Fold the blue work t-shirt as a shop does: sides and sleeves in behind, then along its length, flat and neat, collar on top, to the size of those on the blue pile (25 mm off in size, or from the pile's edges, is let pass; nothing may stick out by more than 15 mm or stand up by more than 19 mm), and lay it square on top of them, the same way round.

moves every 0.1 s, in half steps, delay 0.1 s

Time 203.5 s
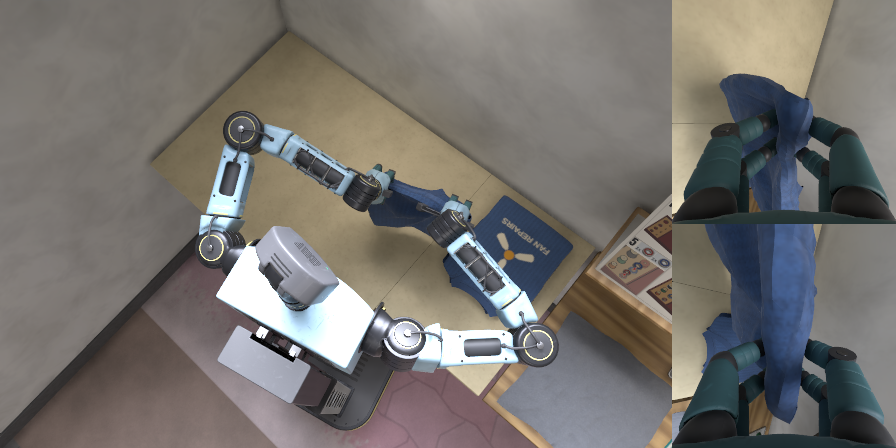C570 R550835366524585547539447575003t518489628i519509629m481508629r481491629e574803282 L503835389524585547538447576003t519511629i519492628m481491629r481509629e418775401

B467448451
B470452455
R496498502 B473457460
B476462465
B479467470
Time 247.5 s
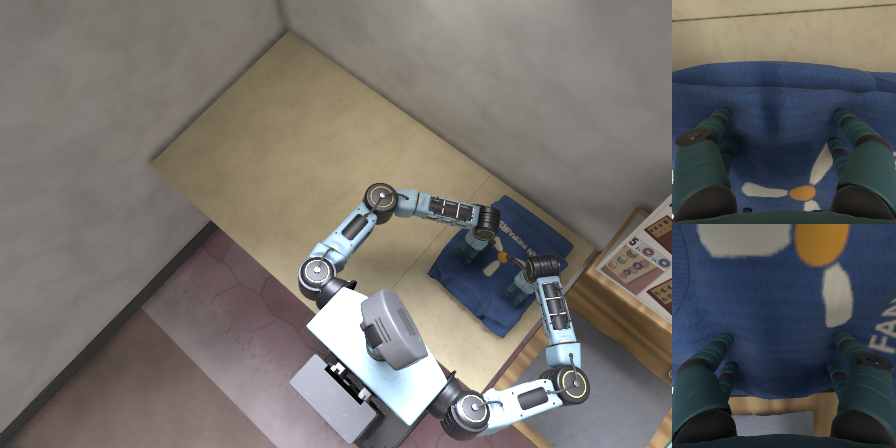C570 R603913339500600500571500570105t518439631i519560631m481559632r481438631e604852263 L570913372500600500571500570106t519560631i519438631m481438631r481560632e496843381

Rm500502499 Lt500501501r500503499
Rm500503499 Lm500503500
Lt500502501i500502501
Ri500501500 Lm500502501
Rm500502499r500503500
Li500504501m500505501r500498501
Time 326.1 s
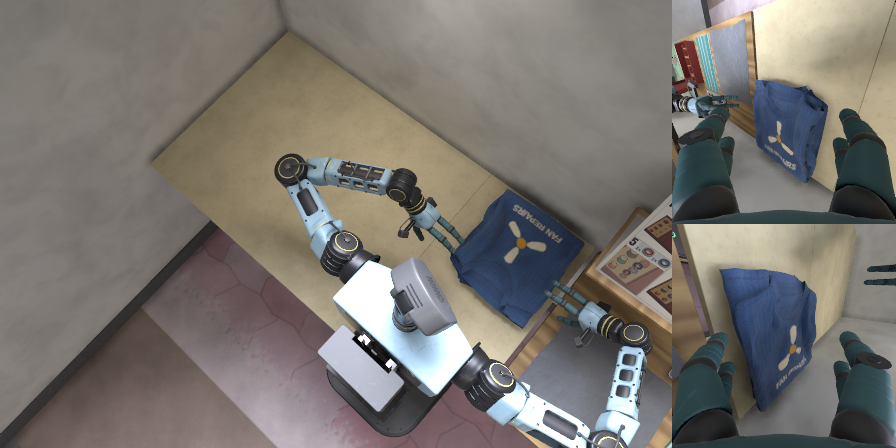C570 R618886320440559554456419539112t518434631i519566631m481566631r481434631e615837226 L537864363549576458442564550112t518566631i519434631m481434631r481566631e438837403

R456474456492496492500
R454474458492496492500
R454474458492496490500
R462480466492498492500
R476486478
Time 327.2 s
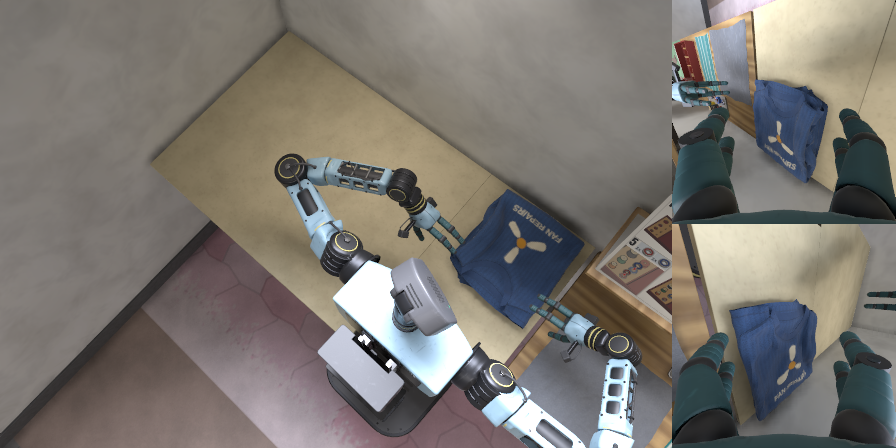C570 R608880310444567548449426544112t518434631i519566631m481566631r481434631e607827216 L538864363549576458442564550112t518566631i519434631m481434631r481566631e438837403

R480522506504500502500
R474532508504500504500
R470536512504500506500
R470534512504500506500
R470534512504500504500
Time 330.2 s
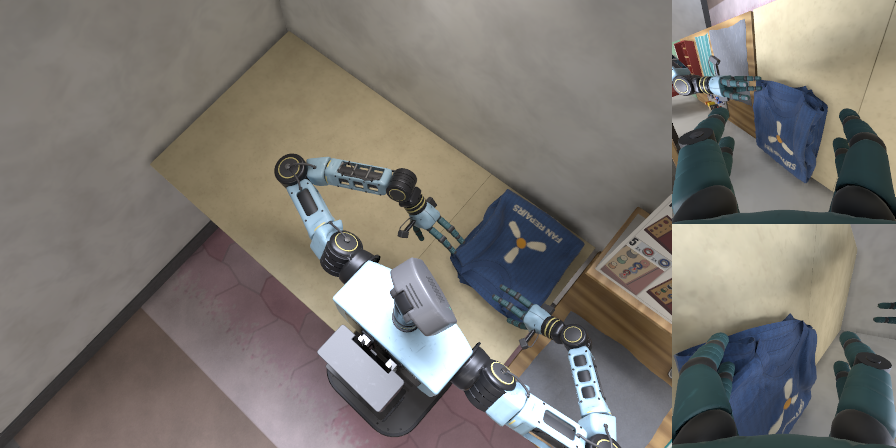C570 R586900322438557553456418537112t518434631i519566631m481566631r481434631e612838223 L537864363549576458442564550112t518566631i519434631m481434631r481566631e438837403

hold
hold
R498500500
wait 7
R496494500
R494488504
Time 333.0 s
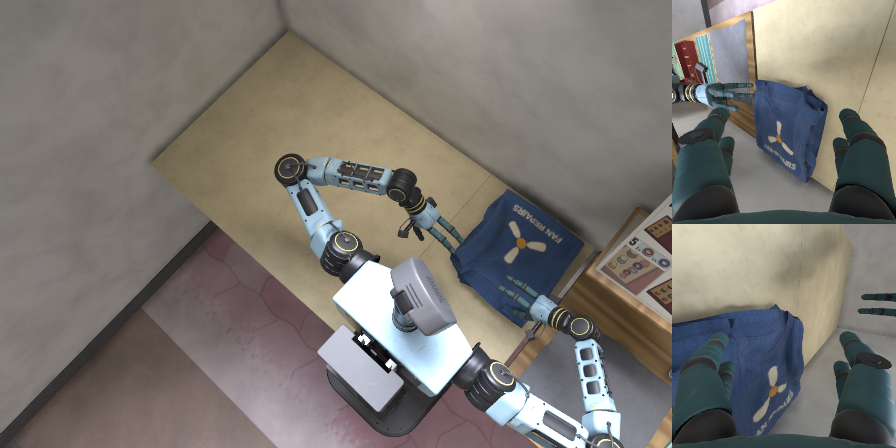C570 R589890326438557553456418537112t518434631i519566631m481566631r481434631e613837224 L537864363549576458442564550112t518566631i519434631m481434631r481566631e438837403

L508534508492498490500
L508538508492500490500
L510538506492500490500
R498500498 L510538506492500488500
L512538506492500488500
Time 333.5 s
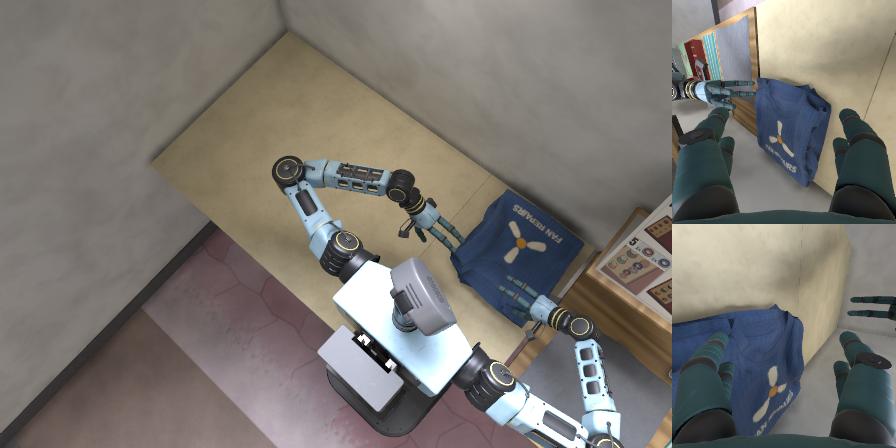C570 R589890326438557553456418537112t518434631i519566631m481566631r481434631e613837224 L539870364553572455446570547112t518566631i519434631m481434631r481566631e435838402

L512538506492500488500
L512538506492500490500
L512538504492500490500
L514536504492498490500
L516536504492498490500
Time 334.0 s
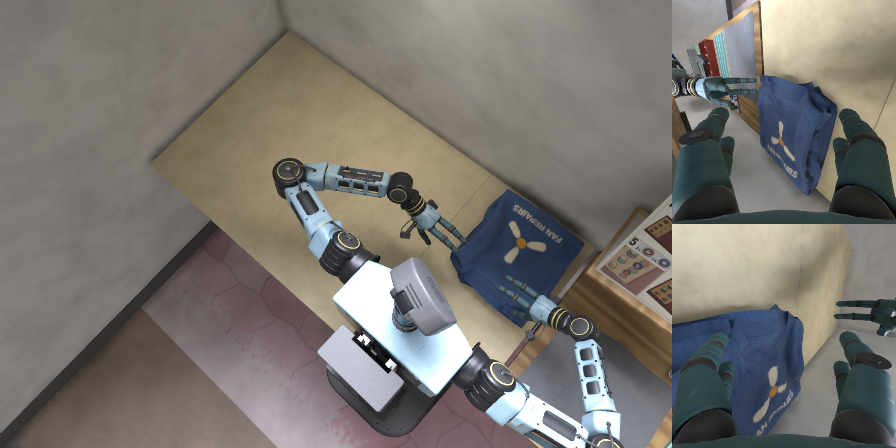C570 R589890326438557553456418537112t518434631i519566631m481566631r481434631e613837224 L542878365558565450451576542112t518566631i519434631m481434631r481566631e434840401

L518536504492498490500
L518536502492500490500e514518504
L520536502492500490500
L520534502492500492500
L514524502
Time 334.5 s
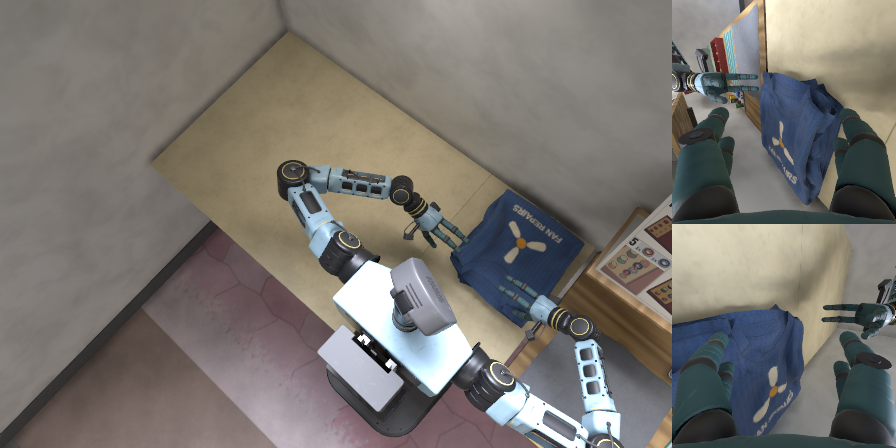C570 R589890326438557553456418537112t518434631i519566631m481566631r481434631e613837224 L546885366562557447456582537112t518566631i519434631m481434631r481566631e436844401

L506514500498500496500
hold
hold
hold
hold
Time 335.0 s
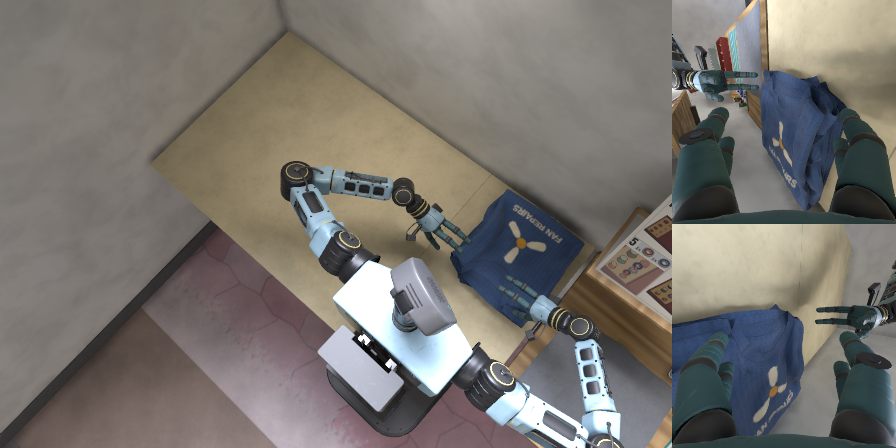C570 R589890326438557553456418537112t518434631i519566631m481566631r481434631e613837224 L548888366564554445459584535112t518566631i519434631m481434631r481566631e437846401

L508502514496500496500
L518506528494500494500
L526508538492500490500
L528510542492500488500
L528510540490498488500
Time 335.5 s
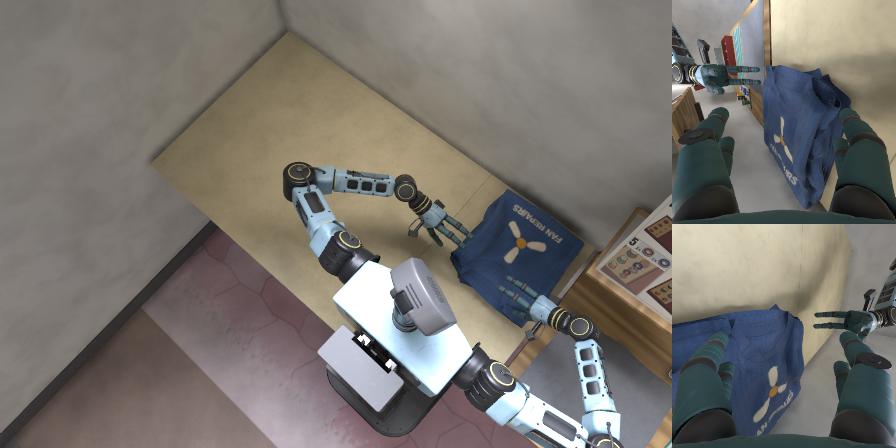C570 R589890326438557553456418537112t518434631i519566631m481566631r481434631e613837224 L551889370565551444462586533112t518566631i519434631m481434631r481566631e439848401

L526510538490498488500
L528508538490498488500
L528510536492500490500
L528510536492500490500
L528510534492500490500
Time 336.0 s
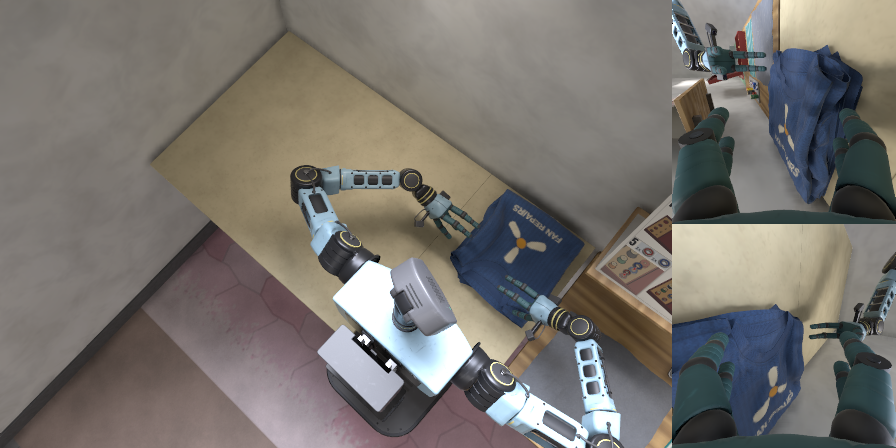C570 R589890326438557553456418537112t518434631i519566631m481566631r481434631e613837224 L557891378569541441468591527112t518566631i519434631m481434631r481566631e443854402

L528512532492498490500
L530512532492498490500
L532512532492498490500
L534512532492500490500
L534512528492500490500e542526498
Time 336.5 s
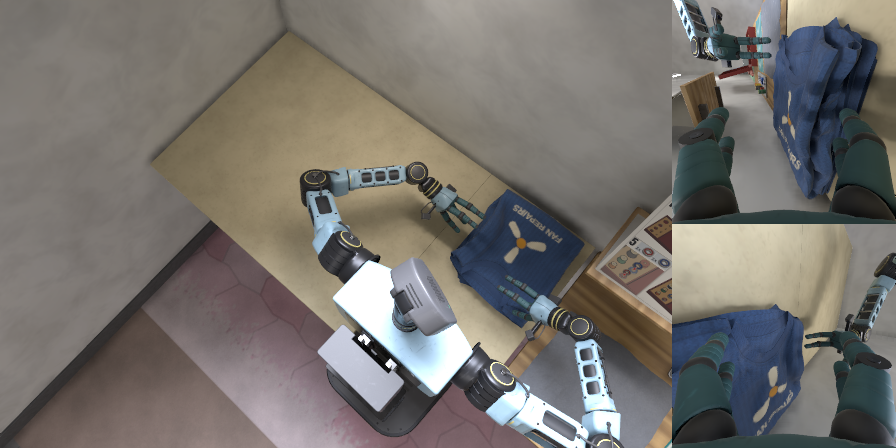C570 R589890326438557553456418537112t518434631i519566631m481566631r481434631e613837224 L563893384571533438474594521112t518566631i519434631m481434631r481566631e449860401

L534512524494500490500e542524498
L532512520494498490500e538522498
L530510514494498492500
L526508506494498492500
L524504500
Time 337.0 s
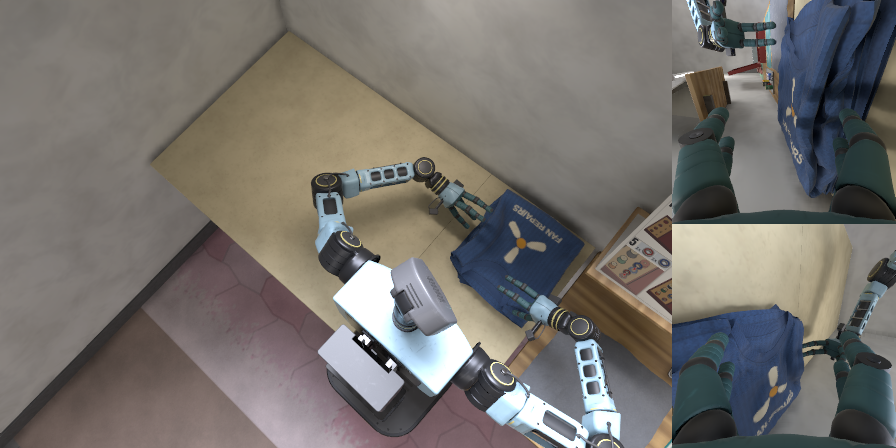C570 R589890326438557553456418537112t518434631i519566631m481566631r481434631e613837224 L570895389573526437480597517112t518566631i519434631m481434631r481566631e457866401

L522502494496500494500
L522502490496500496500
L522500488
L522500484498500498500
L520498484
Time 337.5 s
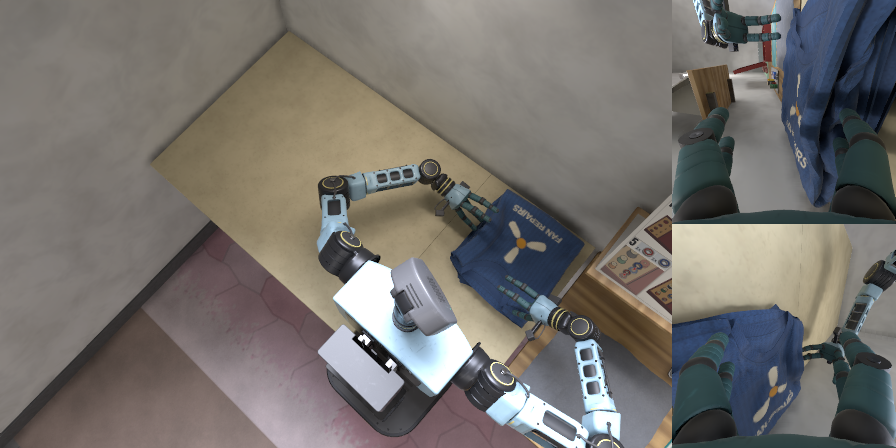C570 R589890326438557553456418537112t518434631i519566631m481566631r481434631e613837224 L575896387574521436483598514112t518566631i519434631m481434631r481566631e462869400

L520498482
L518498482
L518496482
L516496482
L516494484
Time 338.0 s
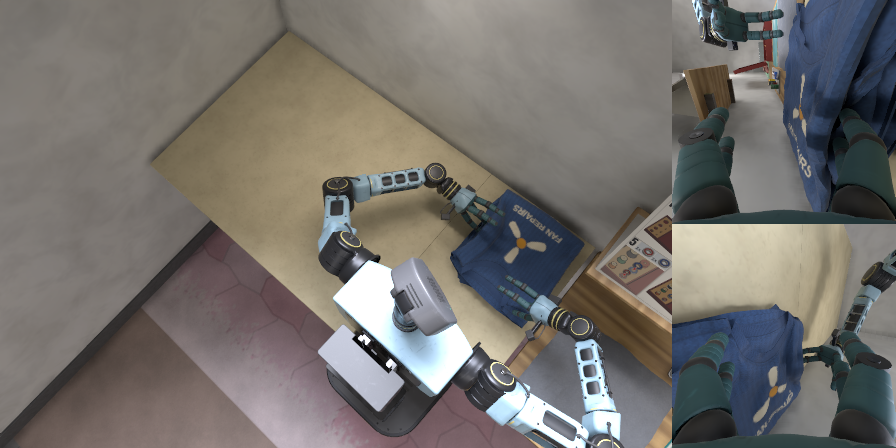C570 R589890326438557553456418537112t518434631i519566631m481566631r481434631e613837224 L579896384574521436484598513112t518566631i519434631m481434631r481566631e465870399

L514492486
L514488488
L512484488
L510480488
L510476488
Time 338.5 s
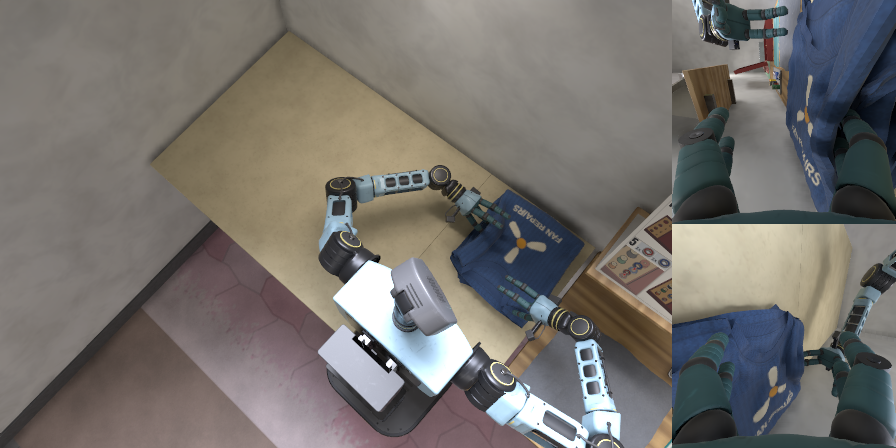C570 R589890326438557553456418537112t518434631i519566631m481566631r481434631e613837224 L582894382574521436484598514112t518566631i519434631m481434631r481566631e467870399

L510474488
L510472488
L510474490e508488508
L510474490e508488508
L510474490e508488508
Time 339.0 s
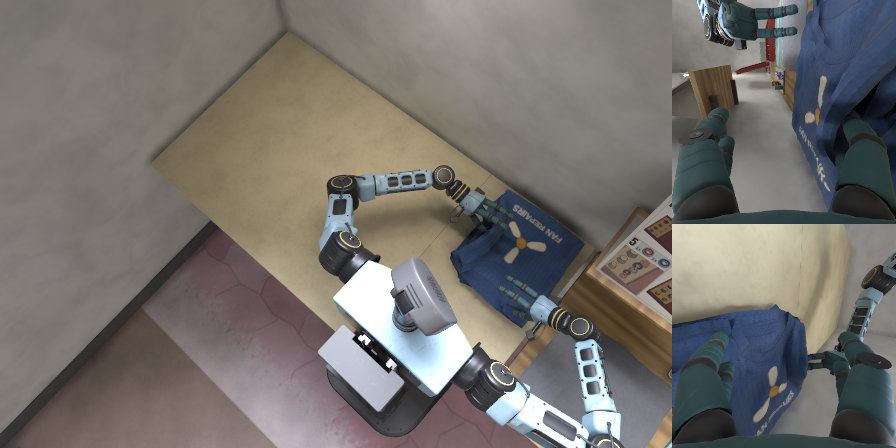C570 R589890326438557553456418537112t518434631i519566631m481566631r481434631e613837224 L584889379574521436484598514112t518566631i519434631m481434631r481566631e468869400

L510474488
L510474488
L510474488
L510474490
L506482492
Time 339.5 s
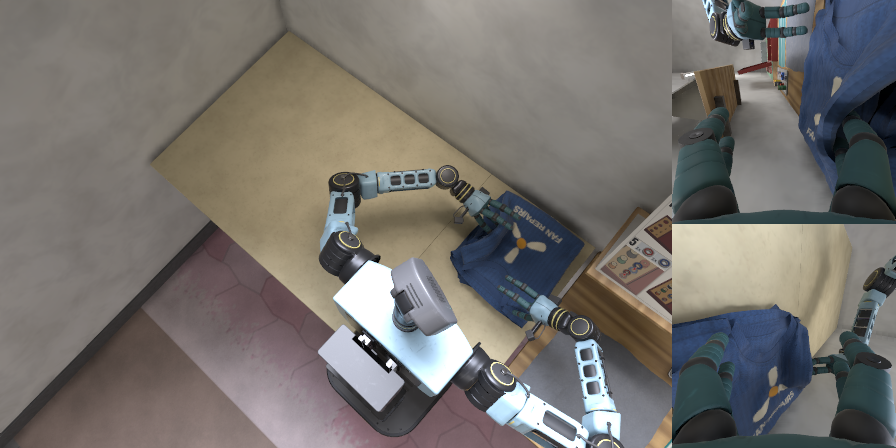C570 R589890326438557553456418537112t518434631i519566631m481566631r481434631e613837224 L587884377574521436484598514112t518566631i519434631m481434631r481566631e470867401

hold
hold
hold
hold
L498498500
hold
hold
L498498500
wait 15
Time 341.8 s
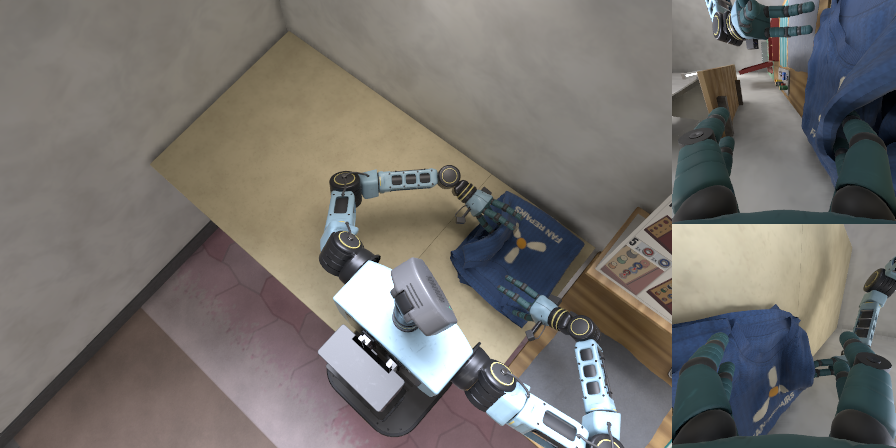C570 R589890326438557553456418537112t518434631i519566631m481566631r481434631e613837224 L588882377574521436484598513112t518566631i519434631m481434631r481566631e471866402

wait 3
L492506498
L488514498
L484520498
L484522496
L484522496
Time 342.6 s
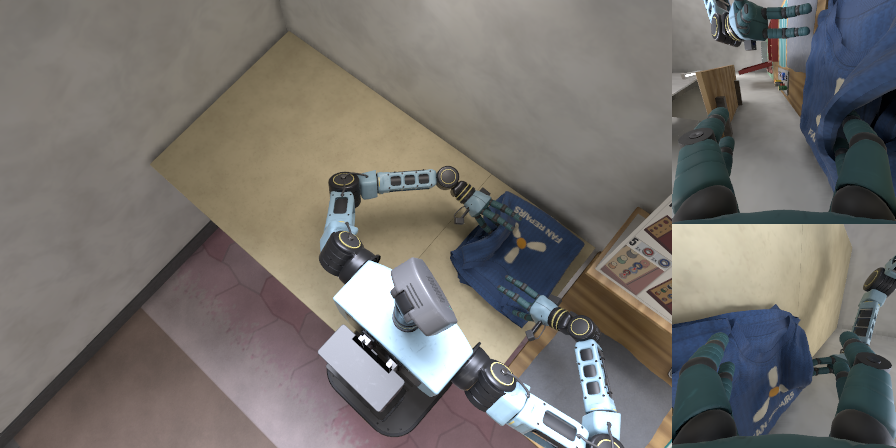C570 R589890326438557553456418537112t518434631i519566631m481566631r481434631e613837224 L586884377574521436484598514112t518566631i519434631m481434631r481566631e470867401

L486522496
L488522496
L488522496
L490522496
L490522496
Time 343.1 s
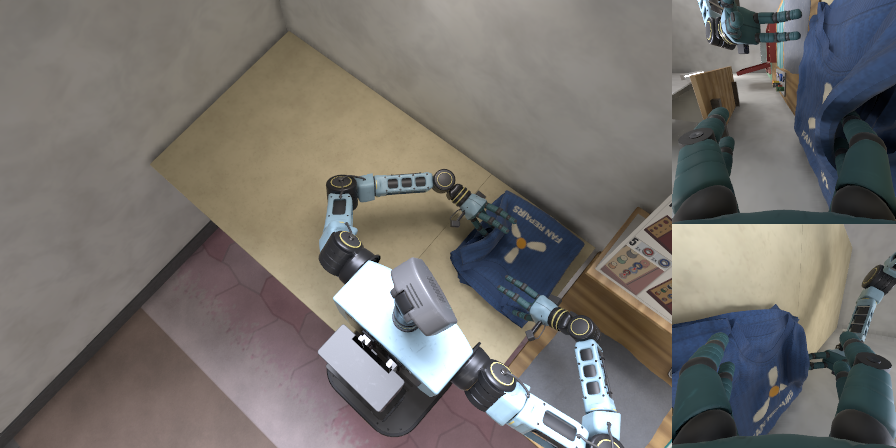C570 R589890326438557553456418537112t518434631i519566631m481566631r481434631e613837224 L584888376574521436484598513112t518566631i519434631m481434631r481566631e468869400

L492522496
L492522496
L492522496
L492520496
L494518498
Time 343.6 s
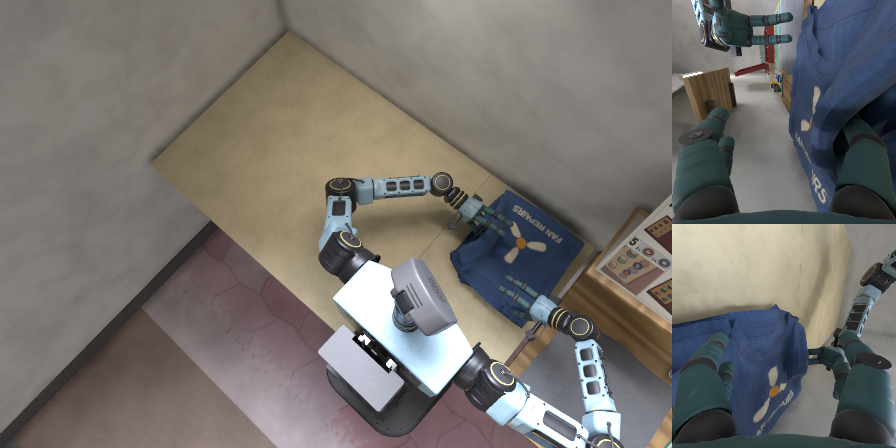C570 R589890326438557553456418537112t518434631i519566631m481566631r481434631e613837224 L583893376574521436484598513112t518566631i519434631m481434631r481566631e467871399

L496516498e500502498
L496514498e502500500
L498512498
L500508496
L504506494
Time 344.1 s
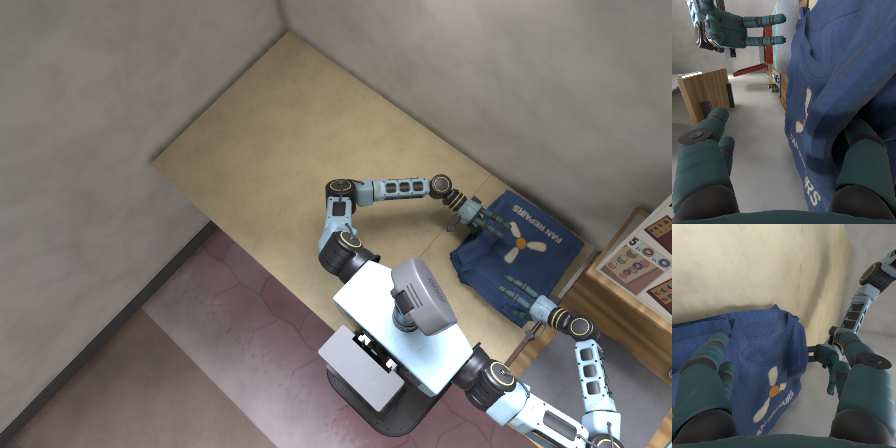C570 R589890326438557553456418537112t518434631i519566631m481566631r481434631e613837224 L582896375574521436484598513112t518566631i519434631m481434631r481566631e467871398

L506504492
L508504490
L510502490
L510500488
L512498488
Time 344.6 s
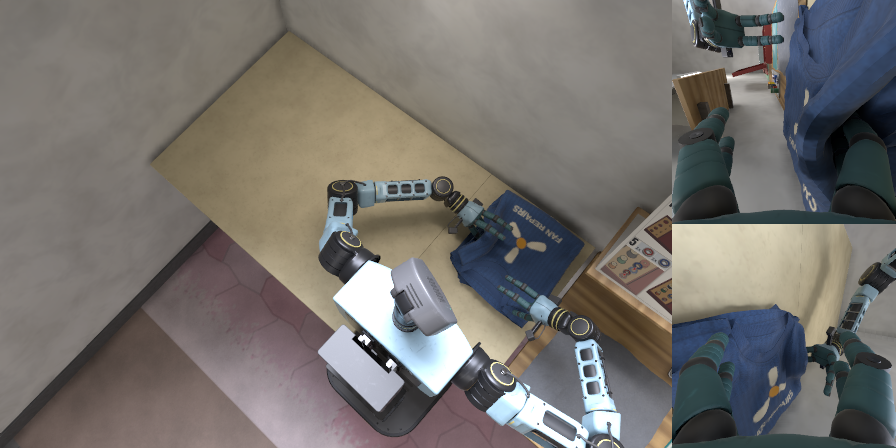C570 R589890326438557553456418537112t518434631i519566631m481566631r481434631e613837224 L584898374574521436484598513112t518566631i519434631m481434631r481566631e468872398

L512498486
L514498486
L514500486
L516500484
L516500484
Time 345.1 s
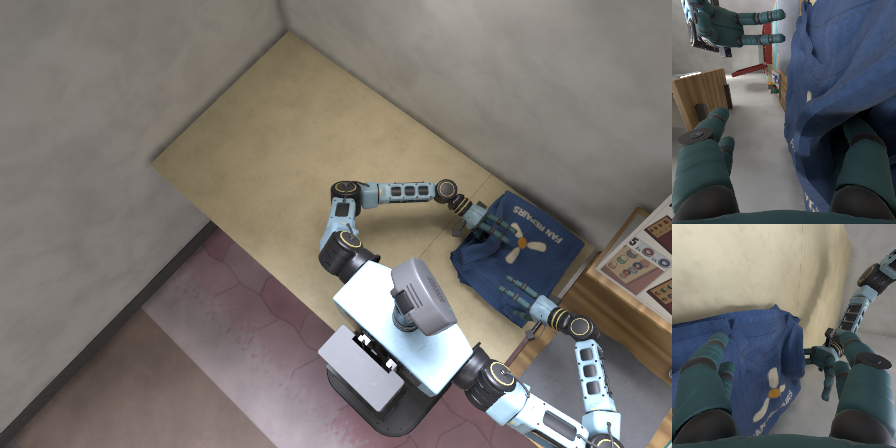C570 R589890326438557553456418537112t518434631i519566631m481566631r481434631e613837224 L586898371574521436484598514112t518566631i519434631m481434631r481566631e471873397

L514498486
L512498488
L510498488t501500500
L508498490
L506496492
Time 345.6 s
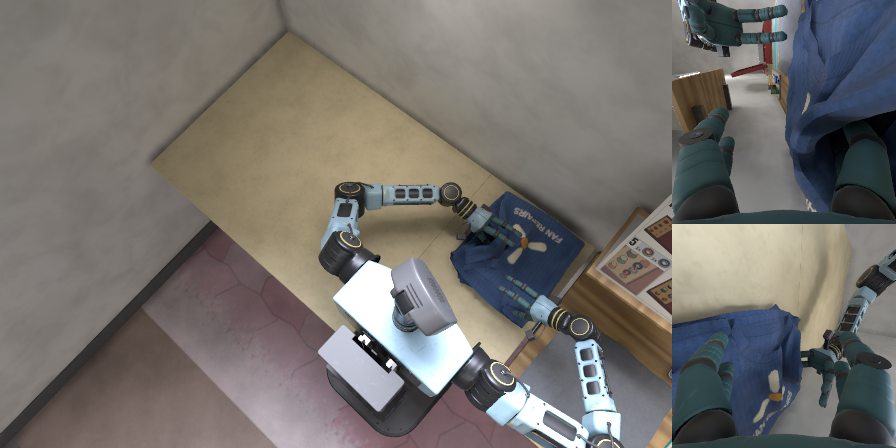C570 R589890326438557553456418537112t518434631i519566631m481566631r481434631e613837224 L590898369574521436484598514112t518566631i519434631m481434631r481566631e473873397

L504494494
L502488496
L500480498
L500474498
L500468498t499500500
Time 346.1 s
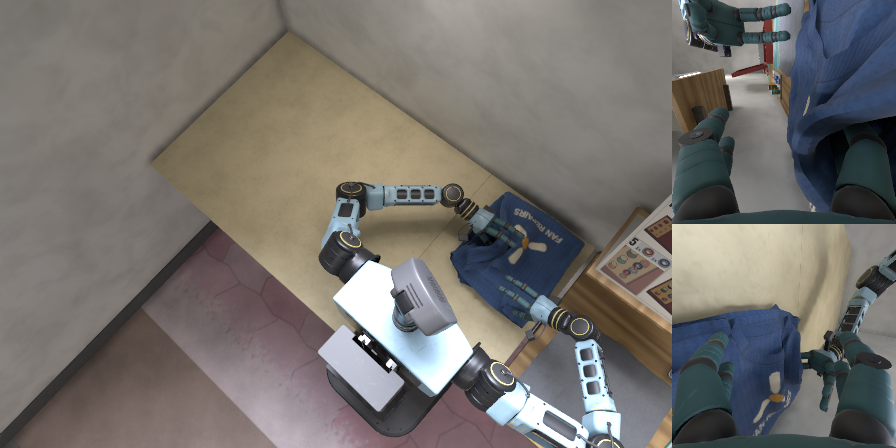C570 R589890326438557553456418537112t518434631i519566631m481566631r481434631e613837224 L591896368574521436484598514112t519566631i519434631m481434631r481566631e474873397

L498468500e498482512
L498468500
L496468504
L496466506
L494464512
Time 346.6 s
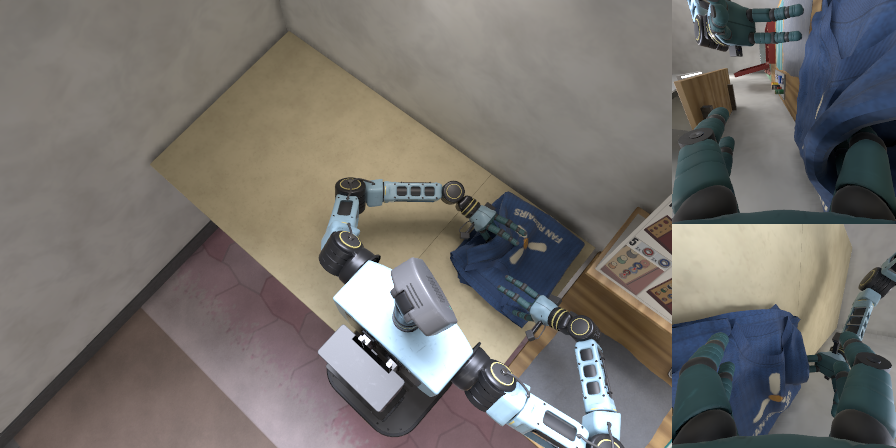C570 R589890326438557553456418537112t518434631i519566631m481566631r481434631e613837224 L591890368574521436484598514112t518566631i519434631m481434631r481566631e474870399

L494464514
L492462516
L492462516
L494472512
L496482508
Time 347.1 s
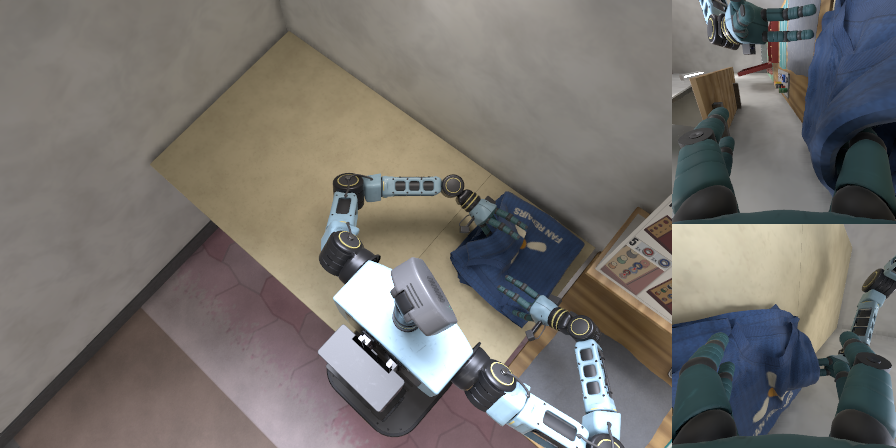C570 R589890326438557553456418537112t518434631i519566631m481566631r481434631e613837224 L590883371574521436484598514112t518566631i519434631m481434631r481566631e473867401

hold
hold
hold
hold
hold
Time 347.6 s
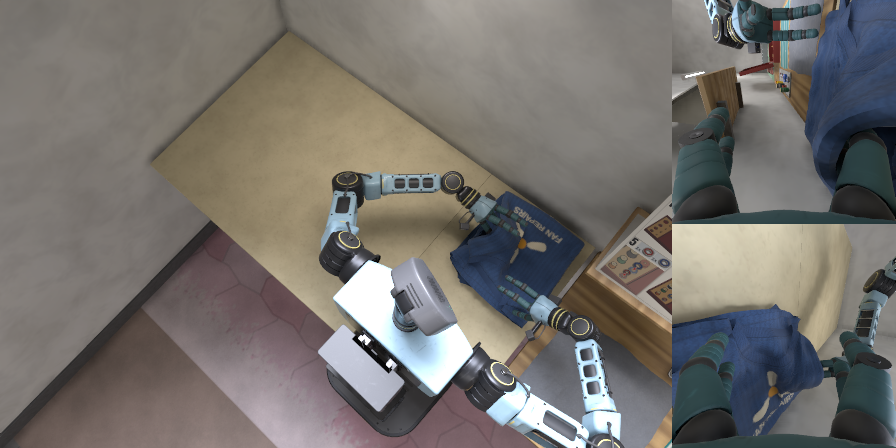C570 R589890326438557553456418537112t518434631i519566631m481566631r481434631e613837224 L590881372574521436484598514112t518566631i519434631m481434631r481566631e472866401

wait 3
L490502506
L484506512
L476508516
L472510516502500500500
L470510516502500502500
L468508516
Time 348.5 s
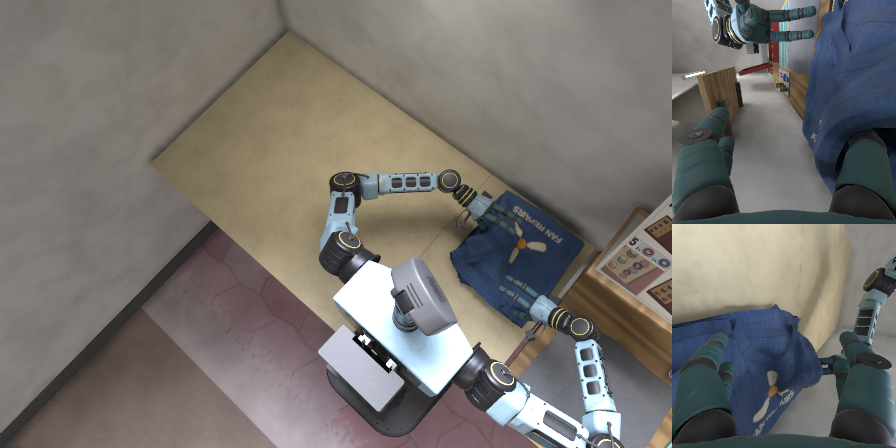C570 R589890326438557553456418537112t518434631i519566631m481566631r481434631e613837224 L587883374574521436484598514112t518566631i519434631m481434631r481566631e470867401

L468508516502500502500e474488506
L466508518502500502500
L464508516504500504500
L464508518
L462508516504500504500
